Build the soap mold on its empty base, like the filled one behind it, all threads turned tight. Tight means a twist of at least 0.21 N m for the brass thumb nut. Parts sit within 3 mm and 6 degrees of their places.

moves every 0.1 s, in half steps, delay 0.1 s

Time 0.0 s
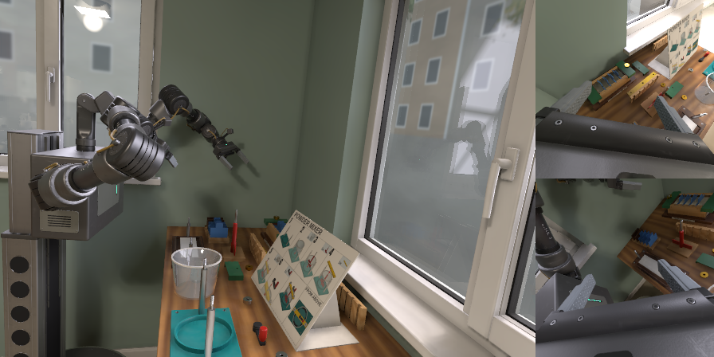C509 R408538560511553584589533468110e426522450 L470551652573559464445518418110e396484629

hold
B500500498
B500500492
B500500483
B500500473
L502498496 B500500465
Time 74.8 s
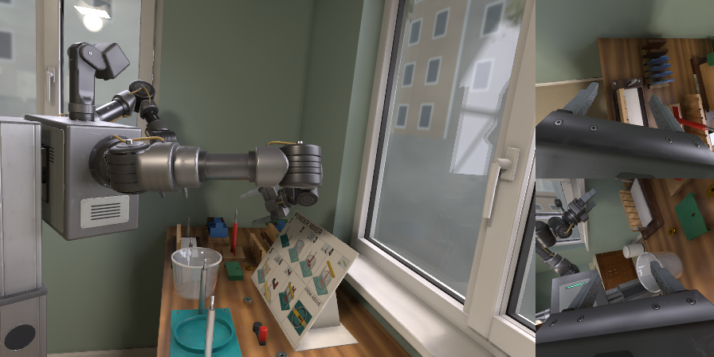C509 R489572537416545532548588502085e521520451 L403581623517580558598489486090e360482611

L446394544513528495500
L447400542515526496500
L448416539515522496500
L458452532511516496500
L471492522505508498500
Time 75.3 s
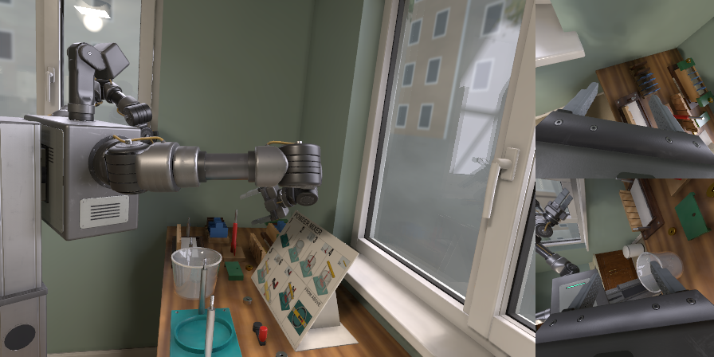C509 R488572537417545532548588502085e521520451 L389559633534572561592487464090e319478613

L485514513
L495512507502500501500
hold
hold
hold
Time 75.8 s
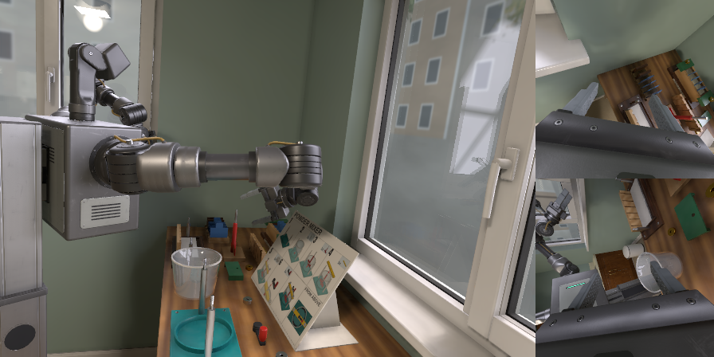C509 R489572537417545532548588502085e521520451 L387561635535571562592488462090e316481614

hold
hold
L502502501
hold
hold
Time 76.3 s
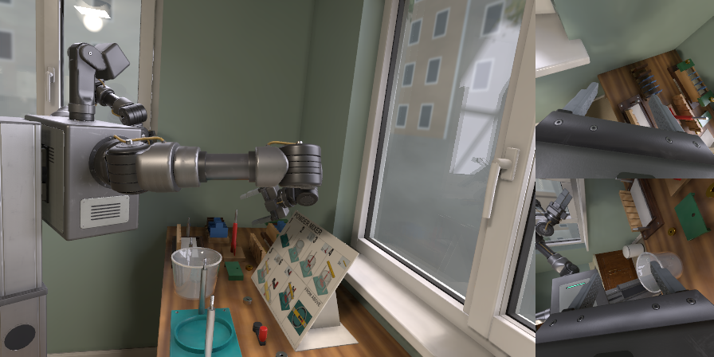C509 R488572537417545532548588502085e521520451 L387561635534571562592488463090e316481614

R500500504
R504510521502500495500
R506520542506502485460
R509532565512502477460
R512540582516502468460
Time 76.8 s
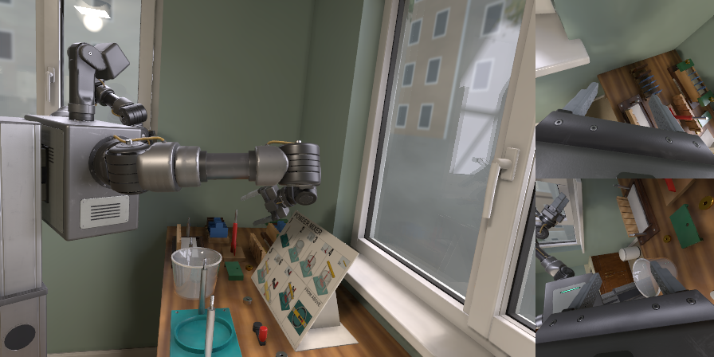C509 R490576545421551534556583506074e520520458 L387561635534571562592488463090e316481615

R516548599522500455461
R520550609526500446500
R522552614528500440500
R525552613526500440500
R525552613525500439500
